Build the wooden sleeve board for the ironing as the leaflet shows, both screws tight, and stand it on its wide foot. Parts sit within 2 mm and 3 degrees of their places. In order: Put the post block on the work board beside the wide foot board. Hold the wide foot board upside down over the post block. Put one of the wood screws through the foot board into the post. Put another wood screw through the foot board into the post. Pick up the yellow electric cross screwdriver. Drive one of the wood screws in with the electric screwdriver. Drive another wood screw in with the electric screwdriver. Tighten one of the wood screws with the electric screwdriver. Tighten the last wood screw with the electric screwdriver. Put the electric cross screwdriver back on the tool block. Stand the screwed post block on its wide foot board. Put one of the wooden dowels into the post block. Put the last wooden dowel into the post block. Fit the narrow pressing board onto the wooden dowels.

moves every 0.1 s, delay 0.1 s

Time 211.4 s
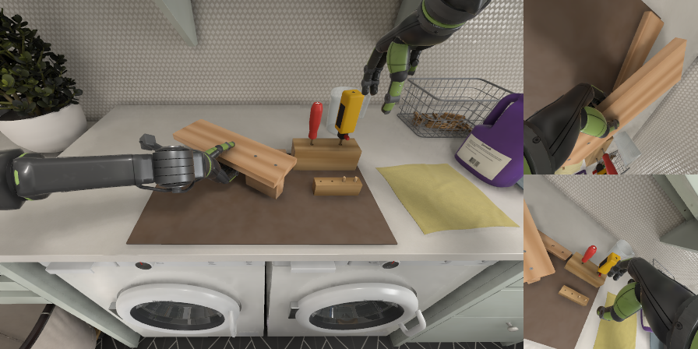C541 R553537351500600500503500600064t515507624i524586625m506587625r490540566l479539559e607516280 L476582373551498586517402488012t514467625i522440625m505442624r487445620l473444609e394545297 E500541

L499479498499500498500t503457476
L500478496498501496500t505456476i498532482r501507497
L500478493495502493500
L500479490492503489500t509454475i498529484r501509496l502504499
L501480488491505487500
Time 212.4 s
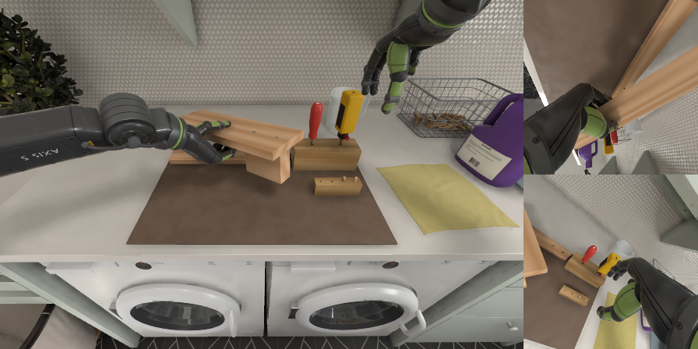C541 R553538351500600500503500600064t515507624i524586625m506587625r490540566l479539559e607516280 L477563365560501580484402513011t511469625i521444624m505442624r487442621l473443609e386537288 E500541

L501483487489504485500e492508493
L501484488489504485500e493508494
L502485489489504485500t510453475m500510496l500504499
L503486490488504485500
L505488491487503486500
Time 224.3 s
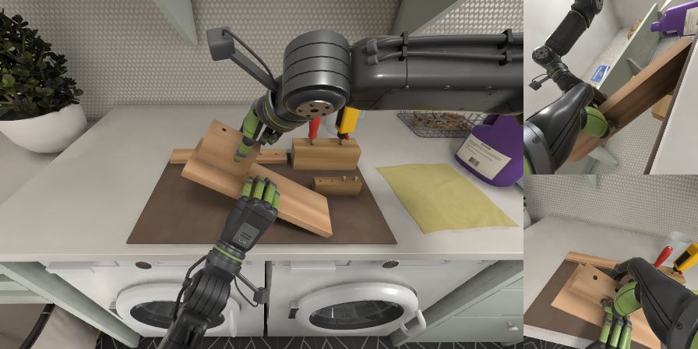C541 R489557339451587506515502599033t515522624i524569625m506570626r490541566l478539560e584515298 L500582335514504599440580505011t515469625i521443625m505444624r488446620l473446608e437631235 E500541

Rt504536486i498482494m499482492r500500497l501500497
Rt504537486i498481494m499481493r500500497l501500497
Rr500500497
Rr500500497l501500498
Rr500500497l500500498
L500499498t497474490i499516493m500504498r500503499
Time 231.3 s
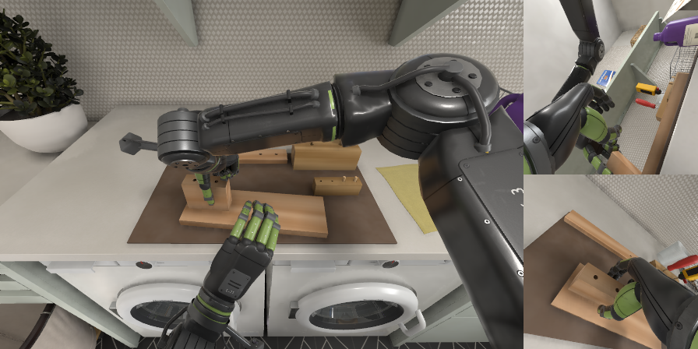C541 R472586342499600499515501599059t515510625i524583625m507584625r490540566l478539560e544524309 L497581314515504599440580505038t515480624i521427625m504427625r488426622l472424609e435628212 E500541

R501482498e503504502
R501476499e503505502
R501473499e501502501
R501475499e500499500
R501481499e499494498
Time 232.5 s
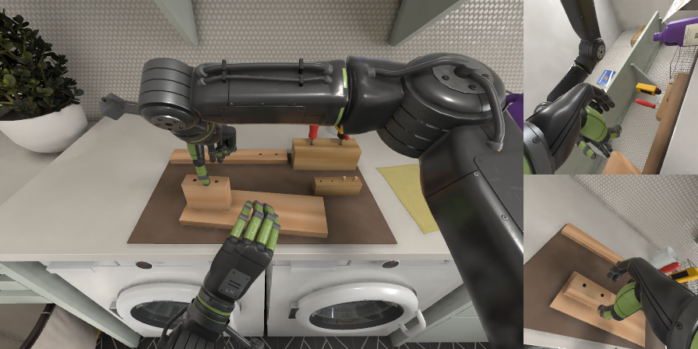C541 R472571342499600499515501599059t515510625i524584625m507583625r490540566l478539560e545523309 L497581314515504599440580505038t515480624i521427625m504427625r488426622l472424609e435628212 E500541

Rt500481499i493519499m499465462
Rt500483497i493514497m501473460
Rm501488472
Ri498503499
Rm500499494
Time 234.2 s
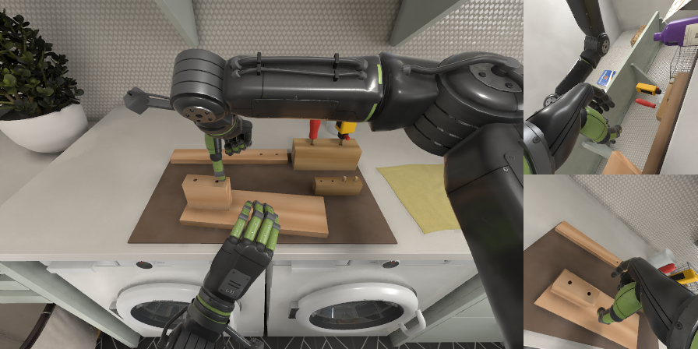C541 R485570344499600499508501600042t515507620i515585620m506544574r490540566l478539560e563524309 L497581314515504599440580505038t515480624i521427625m504427625r488426622l472424609e435628212 E500541

R554502509500491499500t501511489i501490491
R554502510500491499500t501511494i502490496
R553502510500491500500t501508498i501494499
R553503510500491500500t501508499i501495499
R552503510500492500500i500495500e545512477
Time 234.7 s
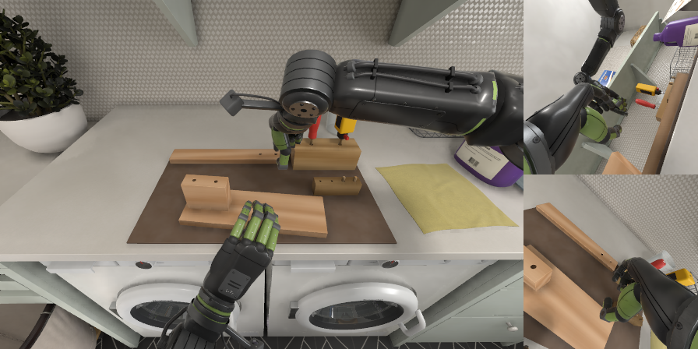C541 R511571350499600500492500600019t517523607i517571608m506544574r490540566l478539560e587529303 L497581314515504599440580506038t515480624i521427625m504427625r488426622l472424609e435628212 E500541

R552503510500492500500t499499499i500495498m500500499r500500499l500500499e540511475
R553502510500491499500t499498500i500497500m501500500r499500500l501500500e537513474
R552503510500491499500t500501500m500500501r499500500e533514474
R546506509500492500500i500500501m500500501r500500501
R539511507500493500500t501504499i501495499m500500499r500500499l500500499
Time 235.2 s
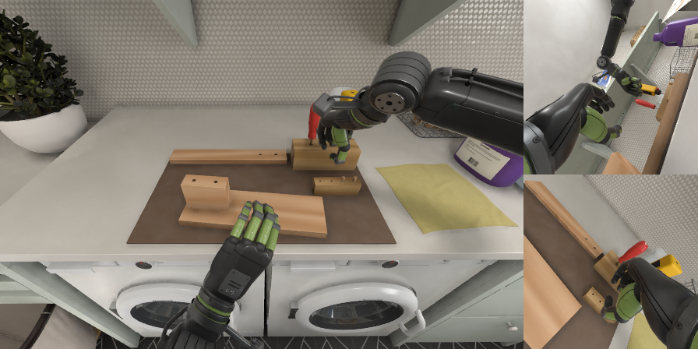C541 R540574356500600500476500597014t517525606i517566607m507543574r490540566l479539559e608536289 L497581314515504599440580506038t515480624i521427625m504427625r488426622l472424609e435628212 E500541

R525518505t501511496i502488495m500500497r500500497l500500497
R512524502500498500500t500503499i500498499m500501500r500500499l500499500
R503521500t500498501i499505502m500500501r500500501l500500501
R500513499m500500502
R499506499
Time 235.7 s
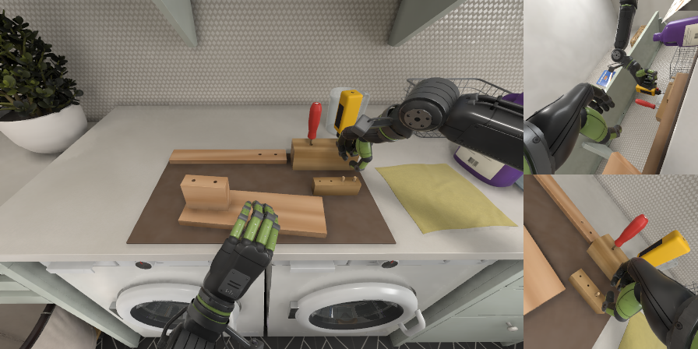C541 R553584358499600500469500595006t517532605i518562606m506544573r490540565l479539559e615544283 L497581314515504599440580505038t515480624i521427625m504427625r488426622l472424609e434627212 E500541

hold
hold
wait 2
R498498499
R496498499
hold
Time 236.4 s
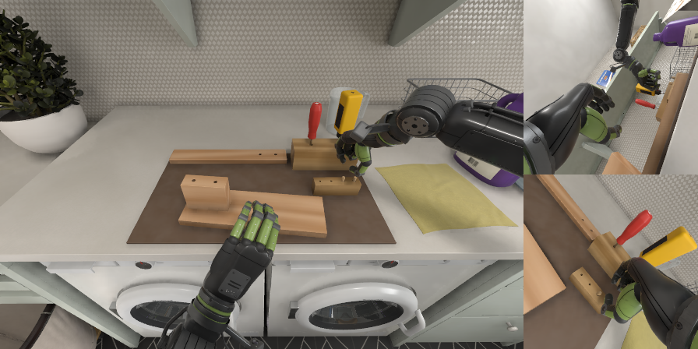C541 R553586358500600500469500595011t518528606i517566608m506543574r490540566l478539560e615544283 L497581314515504599440580505038t515480624i521427625m504427625r488426622l472424609e435627212 E500541

hold
hold
R499501498
R499504498
R500507497
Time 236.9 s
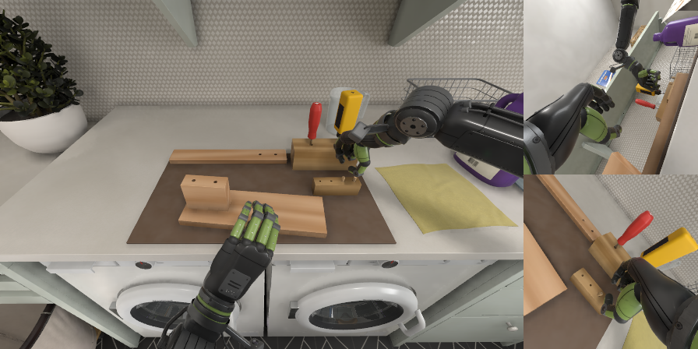C541 R552586358500600500469500595011t518528606i517566608m506543574r490540566l478539560e615544283 L497582314515504599440580505038t515480624i521427625m504427625r488426622l472424609e435628212 E500541

R500510497
R499512497
R499512498
R499511499e501502499
R498509499
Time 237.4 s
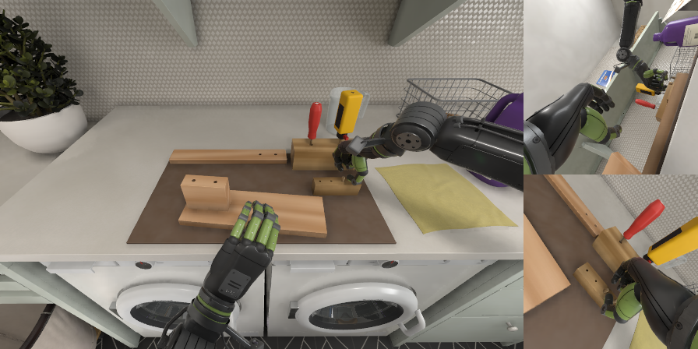C541 R553593357500600500469500595011t518528606i517566608m506543574r490540566l478539560e616547282 L497581314515504599440580505038t515480624i521427625m504427625r488426622l472424609e435627212 E500541

R499506499
R499503499
hold
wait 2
R499499499
R499500499
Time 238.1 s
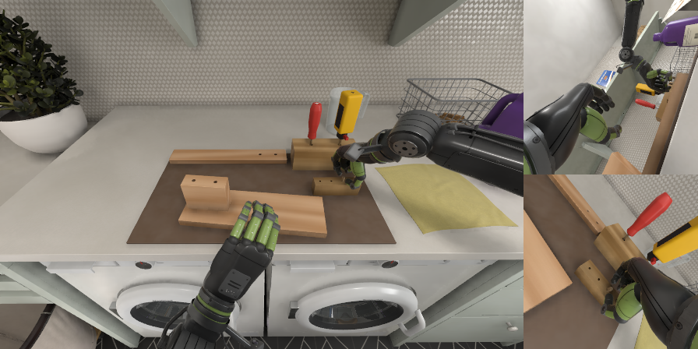C541 R553596357500600500469500595011t518528606i517566608m506543574r490540566l478539560e616548282 L497581314515504599440580505038t515480624i521427625m504427625r488426622l472424609e435627212 E500541

R499501499
R499501499
R499501499
hold
hold
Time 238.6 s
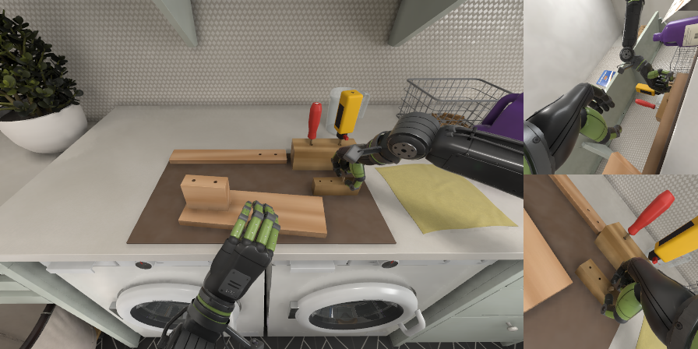C541 R553597357500600500469500595011t518528606i517566608m506543574r490540566l478539560e616548282 L497581314515504599440580505038t515480624i521427625m504427625r488426622l472424609e435627212 E500541

Rt500505500i501495500
hold
Ri501495500
Ri500495500
Rt500501500i500495500
Rt500501500i500495500
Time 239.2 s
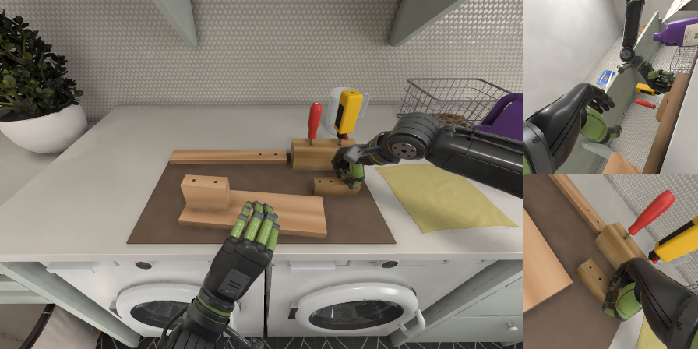C541 R553597357500600500469500595003t518533606i518559608m506543574r490540566l478539560e616548282 L497581314515504599440580505038t515480624i521427625m504427625r488426622l472424609e435627212 E500541

Rt500503500i501495500
Rt500503500i501495499
Rt500502500i500499499
Rt500501499i500498498m500500499
Rt501503498i501496498m500500497r500500497l501500497
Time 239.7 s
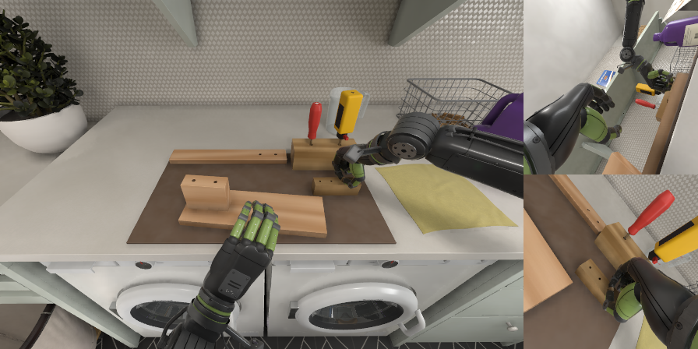C541 R553597357500600500469500595000t517535607i519555608m506543574r490540566l478539560e616548282 L497581314515504599440580505038t515480624i521427625m504427625r488426622l472424609e435627212 E500541

Ri501496498
Ri501496498m500500497r500500497
Ri500496498m500500497r500500497l501500498
Rm500500497l500500498
Rm500500497r500500497l500500498
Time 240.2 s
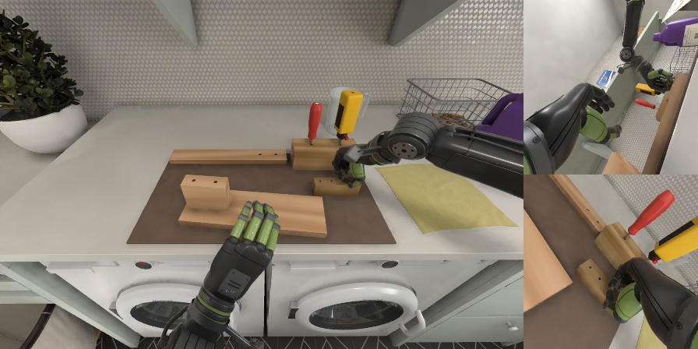C541 R553597357500600500469500595000t518535606i519554608m506544570r490540562l479539556e616548282 L497581314515504599440580505038t515480624i521427625m504427625r488426622l472424609e435627212 E500541

R499498499t500504498m500500497r500501497l500500498
R499497499
R499493499m500501497l500501498
R499488498
R496482498t500503499r500501499
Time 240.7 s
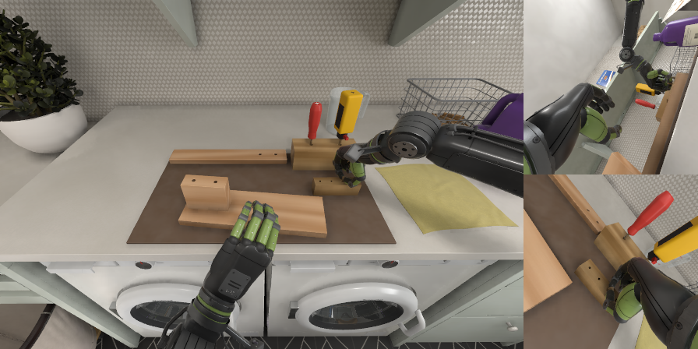C541 R553595357500600500469500595000t518536606i519554608m507544565r490541559l478540553e616547282 L497581314515504599440580505038t515480624i521427625m504427625r488426622l472424609e434627212 E500541

R491476498
R481470496
R470466495e486482514
R463465494e481477517
R458468492500501499500e476478520
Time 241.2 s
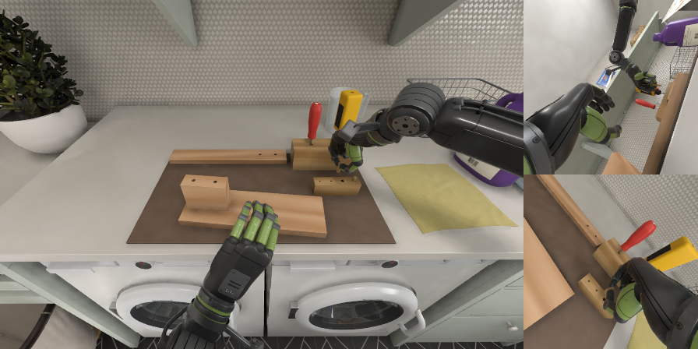C541 R543580356499600500469500595000t517536606i519554608m507545564r490541558l478540552e610539288 L497581314515504599440580505038t515480624i521427625m504427625r488426622l472424609e434628212 E500541

R454476491500503499500
R450485491500504500500
R447492491500505500500
R446496491500506500500e458485523
R446497490500507500500
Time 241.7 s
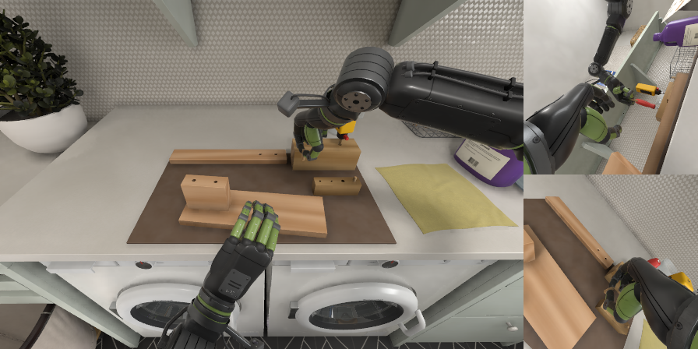C541 R520571352500600500474500597000t517536606i519554608m507545564r490541558l478540552e596533298 L497581314515504599440580505038t515480624i521427625m504427625r488426622l472424609e435628212 E500541

R446497490501507500500
R445498490501506500500
R446498490501506500500
R446498490501507501500e445490508
R446498490500507501500e444490503
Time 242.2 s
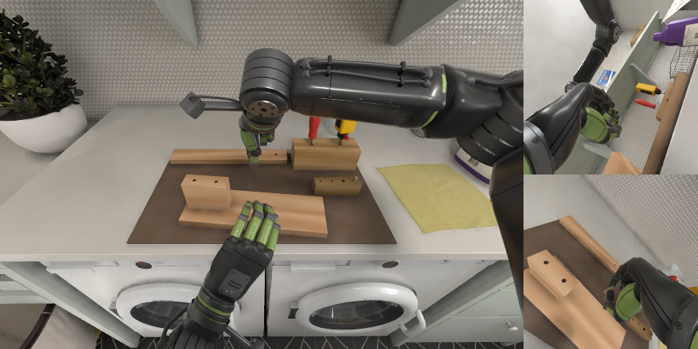C541 R491571348500600500487500599000t517536606i519554608m507545564r490541558l478540552e569527308 L497581314514504599440580505038t515480624i521427625m504427625r488426622l472424609e435628212 E500541

R448498490500506500500
R452500491501505500500
R464503493501504500500
R477508495500503500500
R490509497
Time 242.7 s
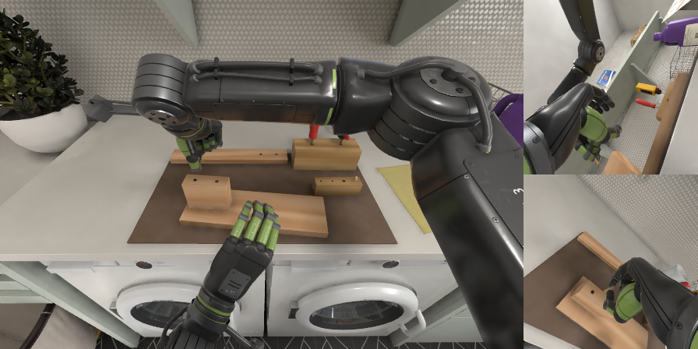C541 R464571344500600500498500600000t517536606i519554608m507545564r490541558l478540552e541524308 L497581314514504599440580505038t515480624i521427625m504427625r488426622l472424609e436628212 E500541

R499506498
R502503499501500501500
hold
hold
hold
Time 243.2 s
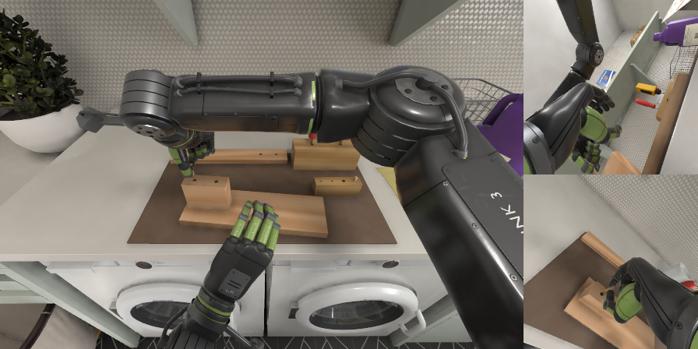C541 R461574343500600500499500600000t517536606i519554608m507545564r490541558l478540552e538526308 L497581314515504599440580505038t515480624i521427625m504427625r488426622l472424609e435628212 E500541

hold
hold
R503498499
hold
R502499498
hold
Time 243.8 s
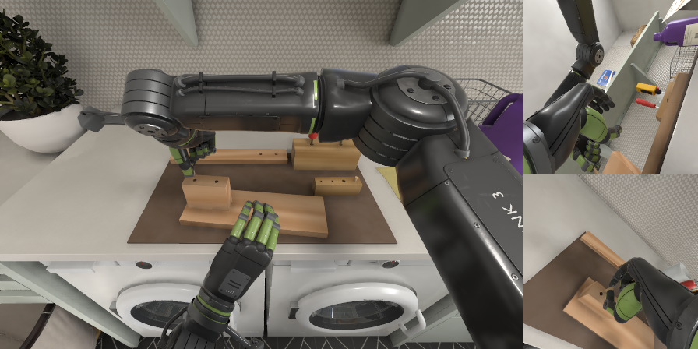C541 R462574343500600500499500600000t517536606i519554608m507545564r490541558l478540552e538526309 L497581314515504599440580505038t515480624i521427625m504427625r488426622l472424609e435628212 E500541

hold
R501500499
R501502498
R501505498
R501506498
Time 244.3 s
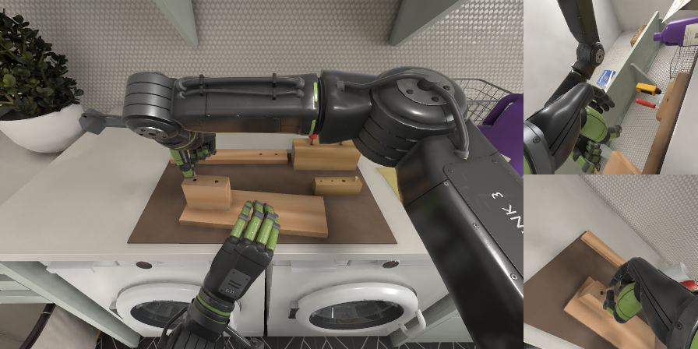C541 R462576343500600500499500600000t517536606i519554608m507545564r490541558l478540552e539527309 L497581314515504599440580505038t515480624i521427625m504427625r488426622l472424609e435628212 E500541

R501505499
R501504499
R501504498
R501504498
R501503499
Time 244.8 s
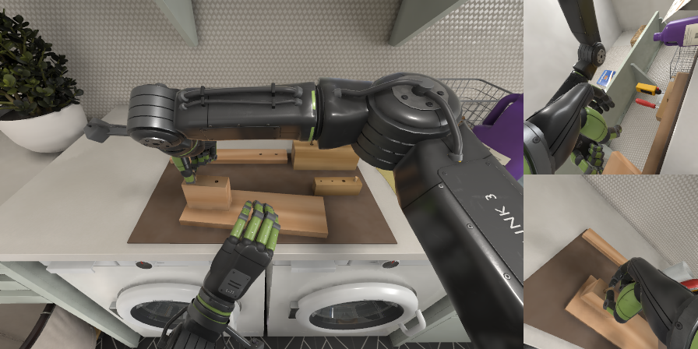C541 R462579343500600500499500600000t517536606i519554608m507545564r490541558l478540552e539528309 L497581314515504599440580505038t515480624i521427625m504427625r488426622l472424609e435628212 E500541

R501502499
hold
hold
Rt500502499i500498499
Rt500501500i500500501
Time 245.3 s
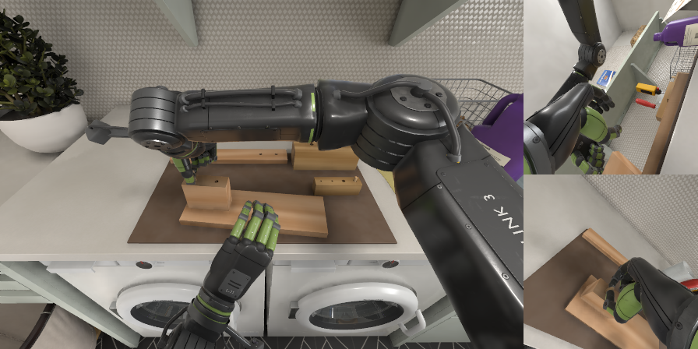C541 R462579343500600500499500600000t517535606i519554607m507545564r490541558l478540552e539529310 L497581314515504599440580505038t515480624i521427625m504427625r488426622l472424609e435628212 E500541

Rt500498500i500502500
Rt500496501i499504500
Rt500492501i499510499m500499502r500500502l500500502
Rt500493501m500499505l501498503
Rt500498500i499506500m500500506r500499506l501499505
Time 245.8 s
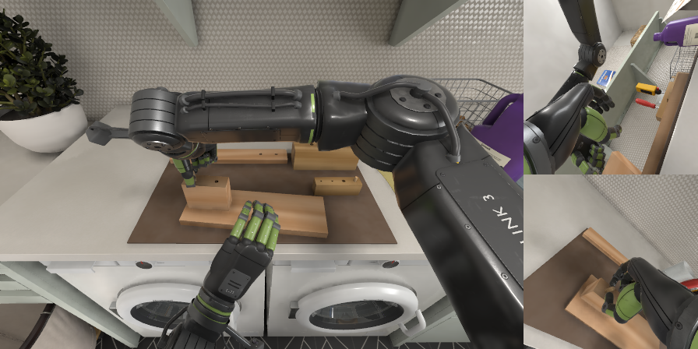C541 R462580343500600500499500600008t517529607i518561607m507544565r490541559l478540553e539529309 L497581314515504599440580505038t515480624i521427625m504427625r488426622l472424609e435628212 E500541

Rm500500506
Rm500500505r500499505l500500503
Rr500500502l500500502
Rr500500502
Rl500500501
hold
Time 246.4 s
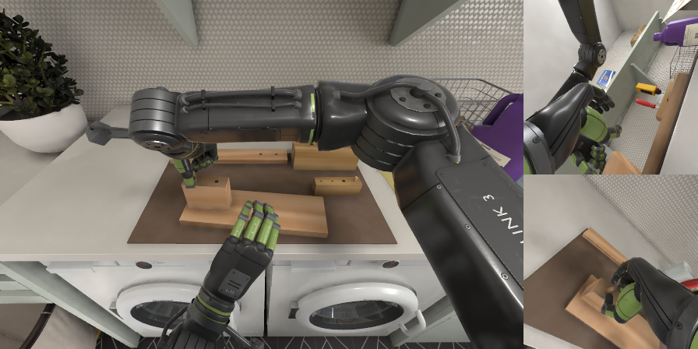C541 R462580343500600500499500600010t517529606i518565607m507543574r490540566l479539559e539529309 L497581314515504599440580505038t515480624i521427625m504427625r488426622l472424609e435628212 E500541

R501497498
R501494498
R501488498e500491497
R502483498
R502483498
R502487498
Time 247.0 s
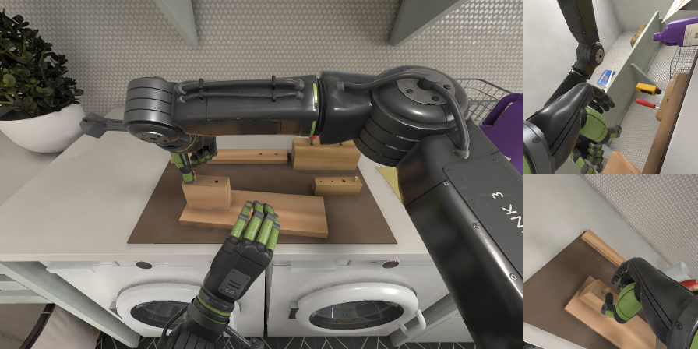C541 R462574342500600500499500600010t517529606i518565607m507543574r490540566l479539559e539525308 L497581314515504599440580505038t515480624i521427625m504427625r488426622l472424609e435628212 E500541

R501493499
hold
hold
Rt500505500i500495500
hold
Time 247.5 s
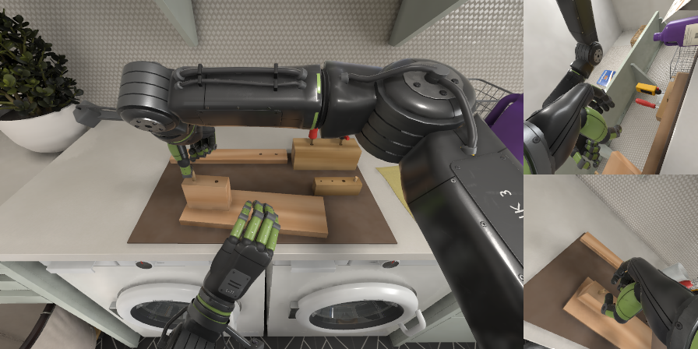C541 R462572343500600500499500600010t517529606i518565608m507543574r490540566l479539559e539525308 L497581314515504599440580505038t515480624i521427625m504427625r488426622l472424609e435628212 E500541

hold
Rt500502500i500495500
Ri500495500
Rt500501500
Rt500503500i501495500
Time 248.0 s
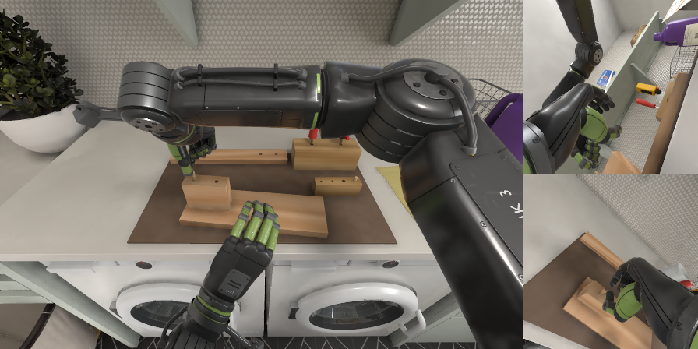C541 R462572343500600500499500600001t517534607i518557608m507543574r490540566l479539559e539525308 L497581314515504599440580505038t515480624i521427625m504427625r488426622l472424609e435628212 E500541

Rt500503500i500495500
Rt500503500
Rt500503500i500497500
Rt500504500
Rt500504500
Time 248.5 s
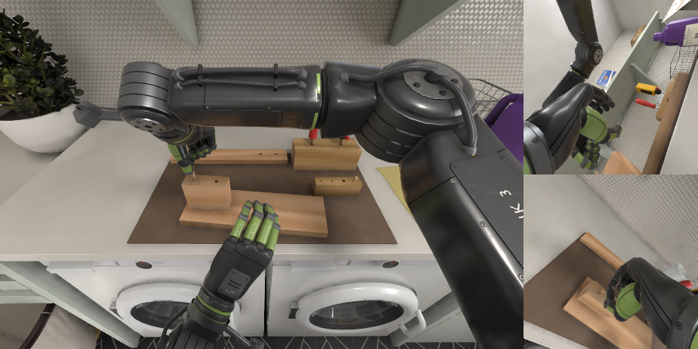C541 R462572342500600500499500600000t517539607i519552608m507543574r490540566l479539559e539525308 L497581314515504599440580505038t515480624i521427625m504427625r488426622l472424609e435628212 E500541

Rt500500499i500499499
Rt501502498i501497498m500500499r500500498l500500499
Rm500500497r500500497l501500498
Rl501500497
R501500499m500500497r500500497
R501502499m500500497r500501498l500501498
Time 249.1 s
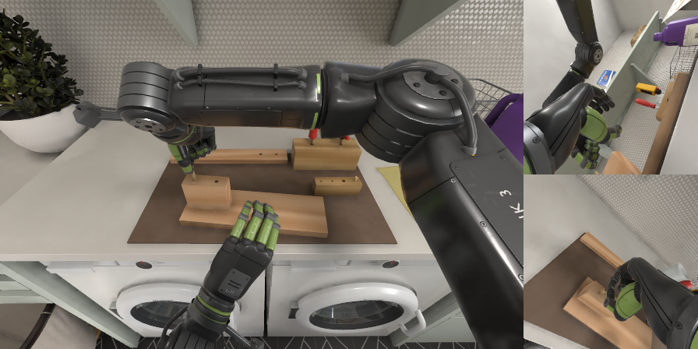C541 R462572343500600500499500600000t518539606i520551608m507544571r490540563l479539557e539525308 L497581314515504599440580505038t515480624i521427625m504427625r488426622l472424609e435628212 E500541

R501505499r500501498
R501508499l500501499
R501509499
R501508499
R501507498
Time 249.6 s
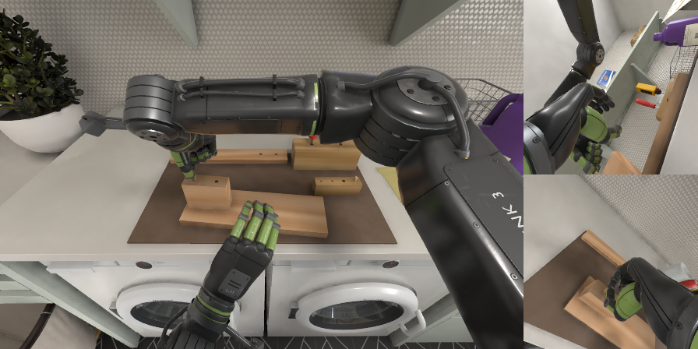C541 R462576343500600501499499600000t518539606i520550607m507544568r490541561l479540555e539527309 L497581314515504599440580505038t515480624i521427625m504427625r488426622l472424609e435628212 E500541

R501509498t502513493i502489493
R501512499t503522484i504480484m500500499r499500499l500500499
R501514499t505527478i506476478m500501498r499501498l500501498
R501516499t505527479i506476479m500500497r500500497
R501520499i506476480m500500497r500501497l500501498
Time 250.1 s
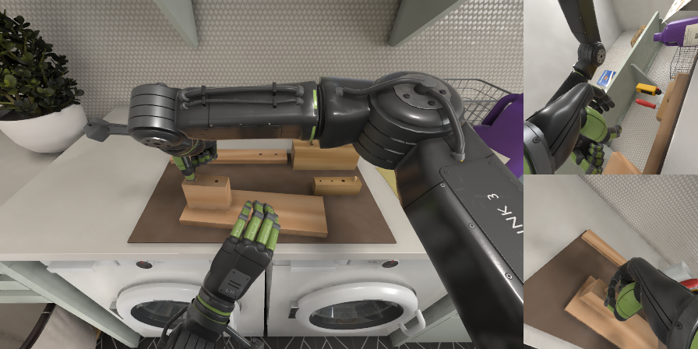C541 R462578343499600501499499600000t518541604i520551606m507544567r490541560l478541554e539528310 L497581315515504599440580506038t515480624i521427625m504427625r488426622l472424609e435628213 E500541

R501521500m500500497l500501498e499517505
R501522500r500501498e499519505
Rm500501498r500501498e499516504
Rl500500499
Rt505526481
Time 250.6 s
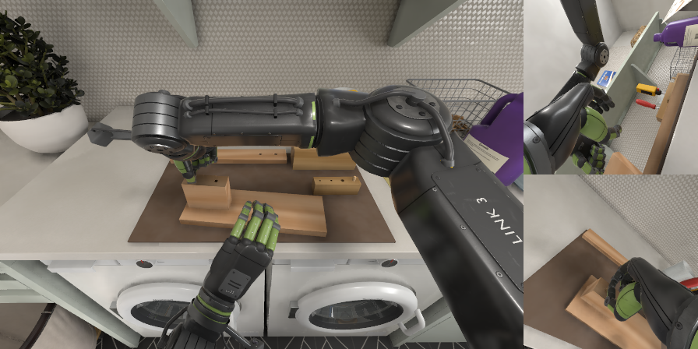C541 R462580344498600502499498600000t518541604i520551605m507545563r490543556l478542551e539532312 L497581315515504599440580506038t515480624i521427625m504427625r488426622l472424609e435628213 E500541

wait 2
R501520501
R500521501
R500523501
R500524501
R499501503500500500500
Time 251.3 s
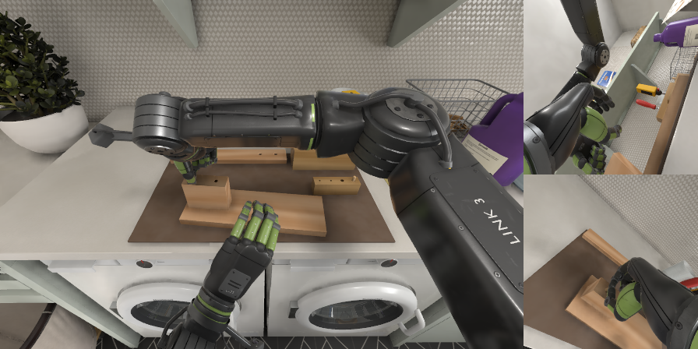C541 R461580344498600502499498600000t518541603i520551605m507545563r490543556l478542551e538533312 L497581315515504599440580506038t515480624i521427625m504427625r488426622l472424609e435628214 E500541

hold
Rt505526479i506475479
hold
hold
R501496499
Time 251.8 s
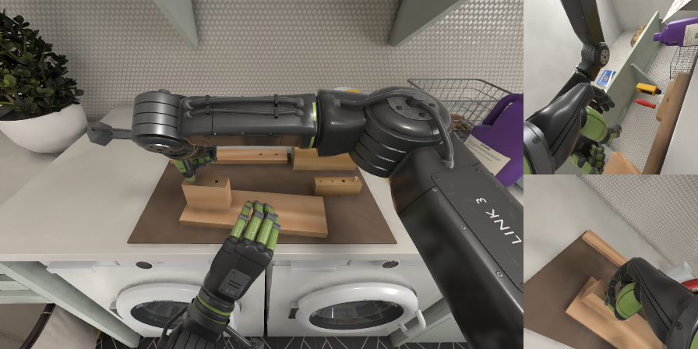C541 R461580344498600502500498600000t517542605i519551607m507545563r490543556l478542551e539532311 L497581314515504599440580505038t515480624i521427625m504427625r488426622l472424609e435628212 E500541

R502489500t504521483i505479483m500500502r500500501l501499501
R507480501t502506494i502495494m500499506r500500503l501498503
R515476501500499500500t500489499i499512500m500499507r500498508l500499505
R528480502500497500500t499484501i498517501m499500506r500498506l501498507
R540489504499496500500m499500506r500499503e540495502
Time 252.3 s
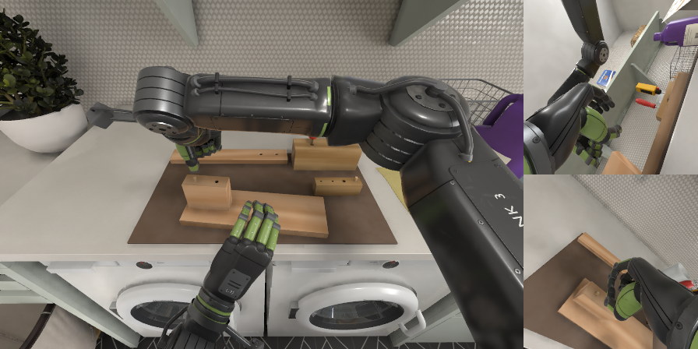C541 R468571345498600502497498600002t518535605i521560607m507544569r490541562l478540556e546529311 L497581314515504599440580505038t515480624i521427625m504427625r488426622l472424609e436628212 E500541

R548496506499496500500m500500505r500500502e548500501
R551500506499496499500t500498500i498501500r500500502l500500502e551503498
R551502506500495499500l500500501e551505495
R551502506500495499500t500501500i499499500r500500502
R551501506499495500500t500501500
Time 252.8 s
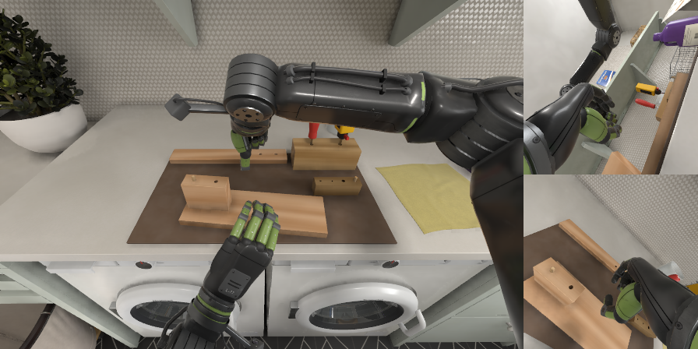C541 R492571348499600502490498599014t517527606i517567608m507544574r490541565l479539560e568529309 L497581314515504599440580505038t515480624i521427625m504427625r488426622l472424609e435628212 E500541

R551501506499496500500
R551502506499496499500t500501500i500499500
R550502506499495499500e544508479
R550502506500495500500e540508477
R550501506500496500500e538509475
